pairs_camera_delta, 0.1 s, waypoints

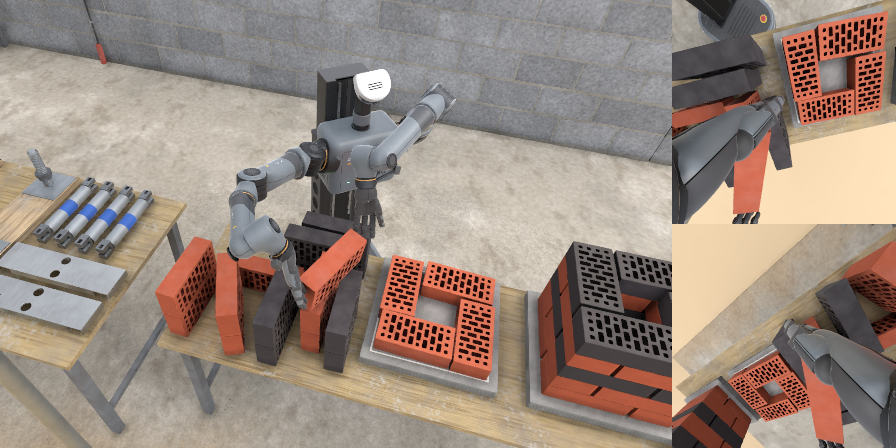R -34 156 1247, 93 26 25, -36 69 63, 28, tips 58 103 74, 33 142 97, 6 153 101, -22 145 96. L 116 26 1388, 15 93 -34, 13 -36 -92, 28, tips 58 -103 74, 33 -143 97, 6 -153 102, -22 -146 95. Base. Camera 1455, 5 -69 -72

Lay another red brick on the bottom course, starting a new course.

R: position x=+11 y=-13 z=+1 rotation rx=+4.6 ry=+5.0 rz=+0.1 grip=+1 thumb thumb_x=+0 thumb_y=+0 thumb_z=+0 index index_x=+0 index_y=+0 index_z=+0 middle middle_x=+0 middle_y=+0 middle_z=+0 ring ring_x=+3 ring_y=-29 ring_z=+23 | L: position x=-5 y=-2 z=-13 rotation rx=-3.9 ry=-6.6 rz=+0.4 grip=-1 thumb thumb_x=+0 thumb_y=+0 thumb_z=-1 index index_x=+0 index_y=+0 index_z=+0 middle middle_x=+0 middle_y=+0 middle_z=+0 ring ring_x=+3 ring_y=+30 ring_z=+24 | base forward=+0 left=+0 turn_left=+3.3
